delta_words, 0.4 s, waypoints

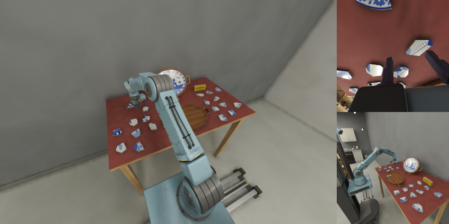R -238 565 636, -5 100 5, 72 0 70, 64. Base. Camera 625, 0 69 72, 100 0 0

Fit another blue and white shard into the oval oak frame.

R left 104 down 9 away 45 tipaway 2 ccw 10 tipleft 2
